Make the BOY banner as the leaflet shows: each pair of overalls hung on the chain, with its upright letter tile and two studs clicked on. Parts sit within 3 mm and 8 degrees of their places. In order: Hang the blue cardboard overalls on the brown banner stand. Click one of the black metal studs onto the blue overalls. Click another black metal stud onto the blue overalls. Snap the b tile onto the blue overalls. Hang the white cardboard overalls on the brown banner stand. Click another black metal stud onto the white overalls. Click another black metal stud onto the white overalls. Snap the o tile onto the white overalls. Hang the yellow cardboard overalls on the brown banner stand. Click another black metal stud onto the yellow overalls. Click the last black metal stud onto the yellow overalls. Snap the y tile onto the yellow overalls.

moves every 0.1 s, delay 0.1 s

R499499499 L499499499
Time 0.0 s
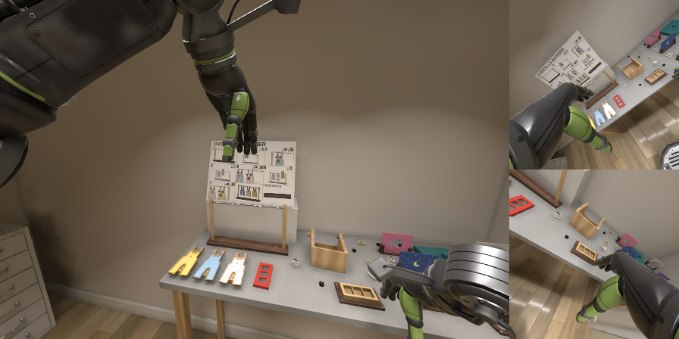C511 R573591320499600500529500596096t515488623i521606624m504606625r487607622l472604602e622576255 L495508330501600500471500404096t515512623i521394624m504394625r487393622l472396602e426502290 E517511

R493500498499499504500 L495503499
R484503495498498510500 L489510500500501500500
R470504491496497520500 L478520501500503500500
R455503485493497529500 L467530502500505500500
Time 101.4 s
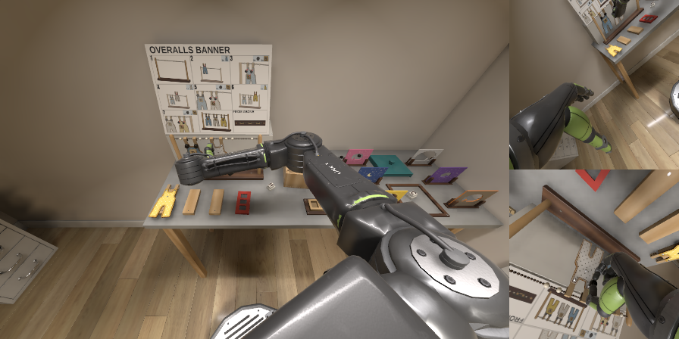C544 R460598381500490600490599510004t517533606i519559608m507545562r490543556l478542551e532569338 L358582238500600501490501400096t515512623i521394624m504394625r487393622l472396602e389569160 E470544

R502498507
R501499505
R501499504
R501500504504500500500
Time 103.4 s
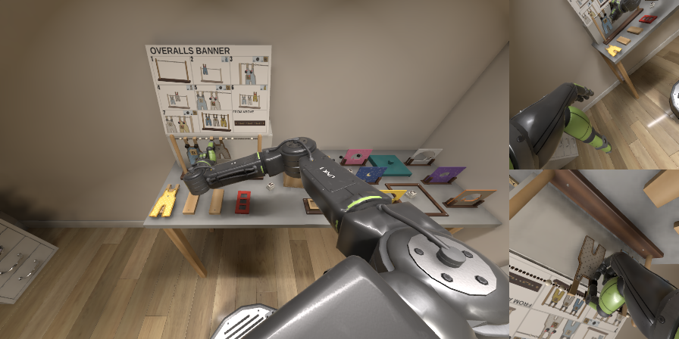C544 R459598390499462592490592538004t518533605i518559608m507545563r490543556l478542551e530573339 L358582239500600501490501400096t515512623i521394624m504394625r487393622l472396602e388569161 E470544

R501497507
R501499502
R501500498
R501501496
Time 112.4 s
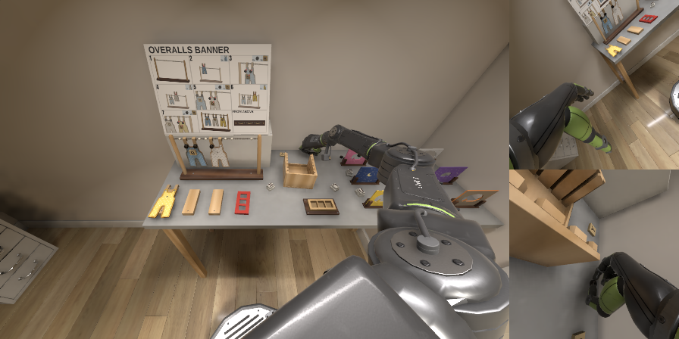C544 R571636424522590538413500550003t518533606i519559608m506543570r490540562l479539556e591571324 L357582238500600501490501400096t515512623i521394624m504394625r487393622l472396602e388569160 E470544

R487442486500498500500e520473488
R474449474500496500500m500500497r500501497l500501498e522476484
R461468462500496501500e521484483
R452488454499495501500m500500497r500501498l500501498
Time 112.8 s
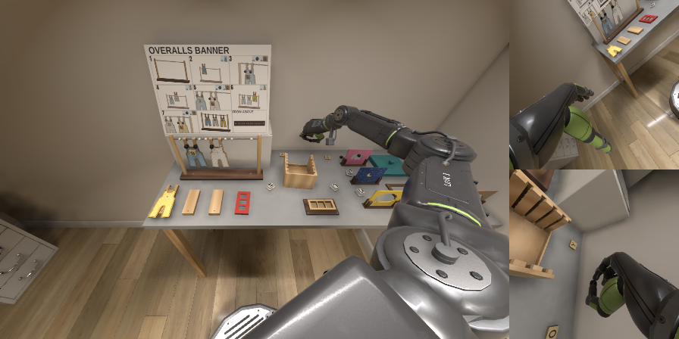C544 R565613418521590539412500547003t518533606i518559608m506543566r490540559l479540553e599560319 L357582238500600501490501400096t515512623i521394624m504394625r487393622l472396602e388569160 E470544

R449500451499495500500
R448506450500494500500
R448508450500494501500m500502499r500501499l500501499
R448507451499494501500
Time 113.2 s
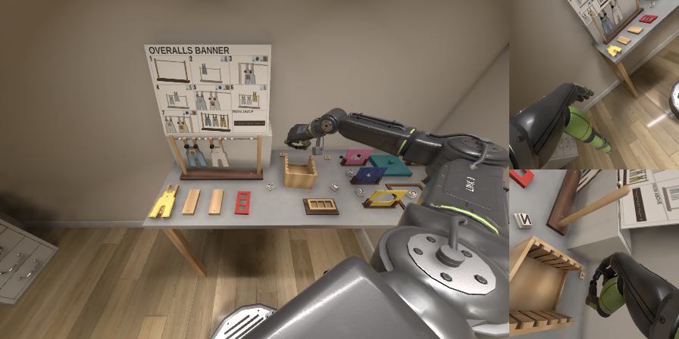C544 R543611398518589541408501540003t518533606i518559608m506543563r490541557l478541551e605558313 L357582238500600501490501400096t515512623i521394624m504394625r487393622l472396602e388569160 E470544

R448507452499494501500
R447508452499494500500
R446508454499494500500e481507519
R446509456499494501500
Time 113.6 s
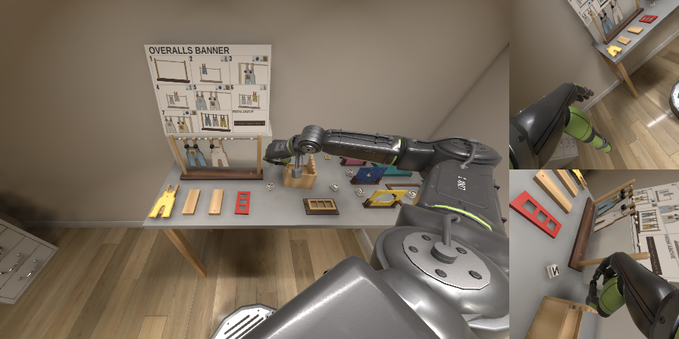C544 R519615377514590542405500532004t518533606i518559608m506545563r490542556l478542551e603560316 L357582238500600501490501400096t515512623i521394624m504394625r487393622l472396602e388569160 E470544

R444510459499495501500
R442512462499495500500
R440514471500495500500
R438517479500495500500
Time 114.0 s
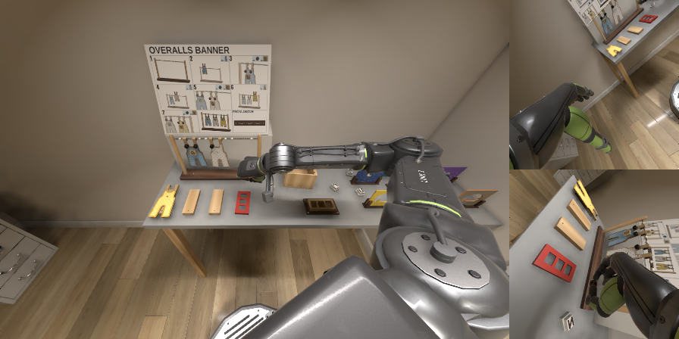C544 R494619359511590542403500524004t518533606i518559608m506545563r490542556l478542551e588566328 L357582238500600501490501400096t515512623i521394624m504394625r487393622l472396602e388569160 E470544

R441520488500496500500e442519519
R449521495501497501500
R466521498501498501500
R484519498
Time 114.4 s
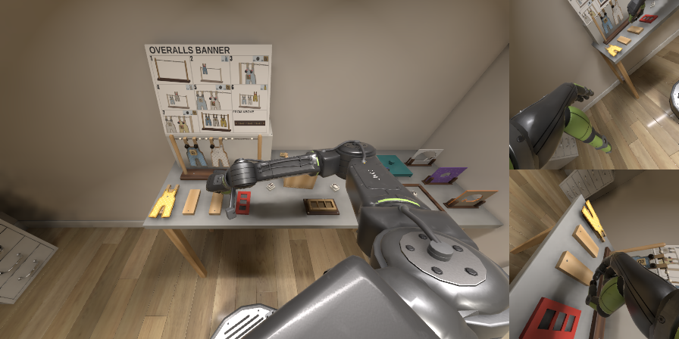C544 R468628353508590543402500518004t518533606i518559608m506545563r490542556l478542551e564576336 L358582238500600501490501400096t515512623i521394624m504394625r487393622l472396602e388569160 E470544

R497510500500499501500
hold
hold
hold
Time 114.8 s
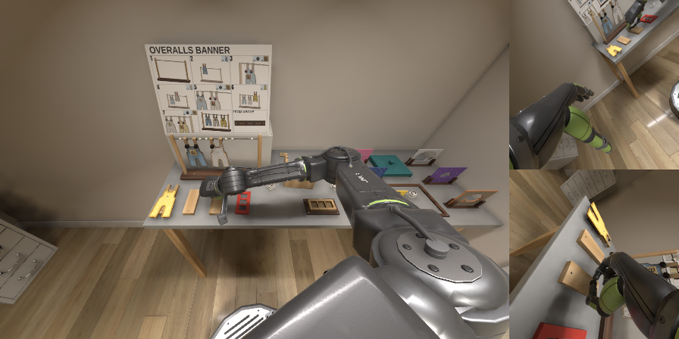C544 R463634352507590543401500517004t518533606i518559608m506545563r490542556l478542551e559579336 L358582238500600501490501400096t515512623i521394624m504394625r487393622l472396602e388569160 E470544

hold
hold
hold
R503499500
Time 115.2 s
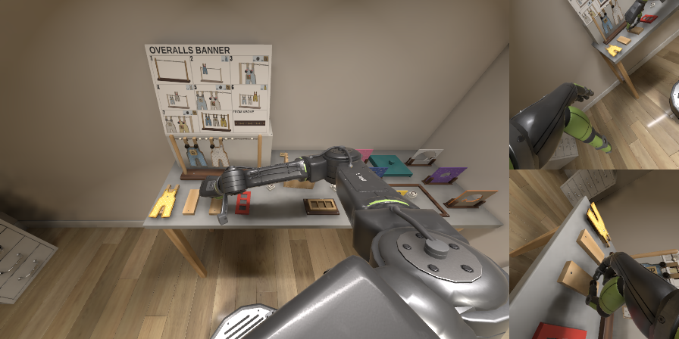C544 R463634352507590543401500517004t518533606i518559608m506545563r490542556l478542551e560579336 L358582238500600501490501400096t515512623i521394624m504394625r487393622l472396602e388569160 E470544

hold
hold
hold
R501500500
R501501500
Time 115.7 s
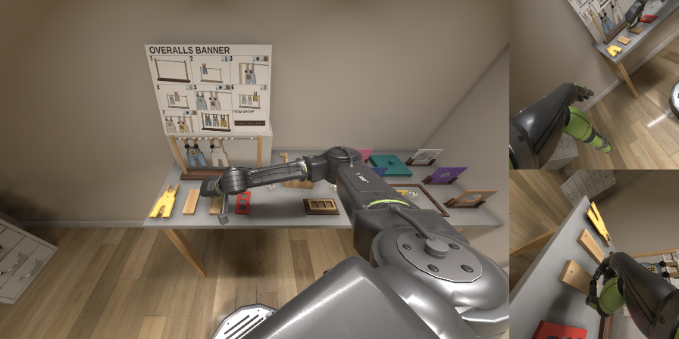C544 R464634352507590543401500517004t518533606i518559608m506545563r490542556l478542551e560579336 L358582238500600501490501400096t515512623i521394624m504394625r487393622l472396602e388569160 E470544

R501502499
R501502499
R501502500
R501502500
